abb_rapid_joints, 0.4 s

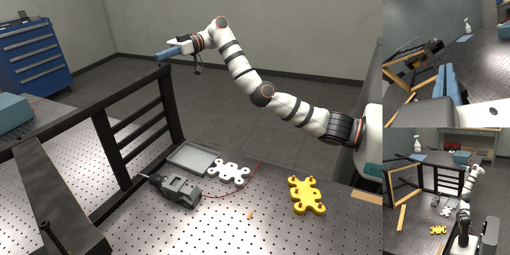R joints 139 58 44 10 -90 -34, 248 -705 362, 87 -48 -8, -49 -86 -15, 3. Torso joints 489. Camera 876 -182 627, -68 -47 -56, -51 86 -10
MoveAbsJ [138.8,58.1,43.9,10.3,-90.2,-33.6], vmax, fine, tool0;
g_MoveTo 2.8;
Set_torso [489.4];

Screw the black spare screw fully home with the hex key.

MoveAbsJ [107.4,60.9,67.2,4.3,-86.9,-10.1], vmax, fine, tool0;
g_MoveTo 0.0;
